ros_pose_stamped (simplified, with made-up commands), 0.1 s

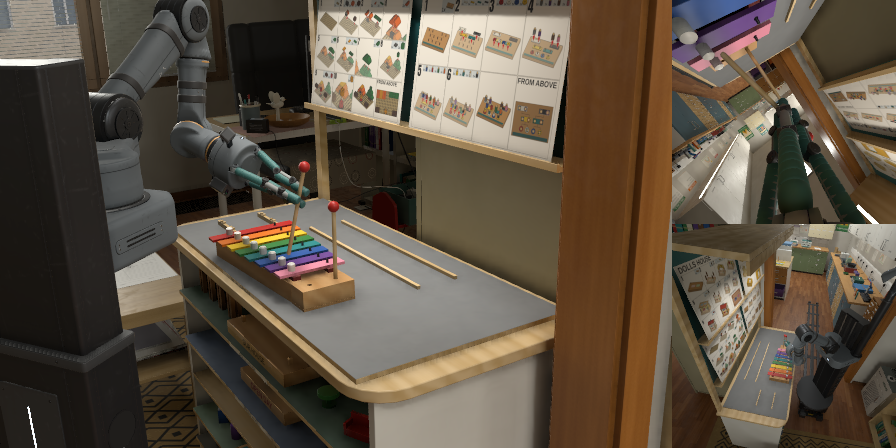R 369 -197 196, -16 -93 -33, 98 -12 -14, 13. Base. Camera -839 -883 586, 85 43 -31, 44 -90 -4
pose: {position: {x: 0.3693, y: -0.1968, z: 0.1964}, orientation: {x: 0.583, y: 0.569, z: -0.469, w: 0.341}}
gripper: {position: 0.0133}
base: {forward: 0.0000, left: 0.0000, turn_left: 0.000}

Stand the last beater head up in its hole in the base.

pose: {position: {x: 0.3308, y: -0.2252, z: 0.1864}, orientation: {x: 0.597, y: 0.508, z: -0.498, w: 0.371}}
gripper: {position: 0.0079}
base: {forward: -0.0001, left: 0.0000, turn_left: 0.000}
